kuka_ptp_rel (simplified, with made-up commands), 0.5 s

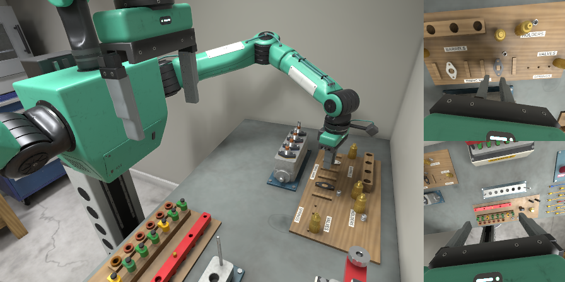R joints 144 40 -110 105 132 -97 59, 465 -187 475, 0 0 -100, 0 -100 0, 110. L joints 103 44 -118 86 101 -72 22, 655 316 105, -1 0 -100, -27 -96 0, 24. Torso joints 632. Base. Camera 674 -411 592, -47 73 -50, 87 49 -9

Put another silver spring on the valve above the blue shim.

R: PTP_REL {A1 0.16, A2 -0.03, A3 0.09, A4 -0.08, A5 0.14, A6 -0.17, A7 0.03}
L: PTP_REL {A1 -5.71, A2 -8.13, A3 0.89, A4 -10.58, A5 0.86, A6 2.27, A7 -6.20}
SET_torso({t1 -1.5})
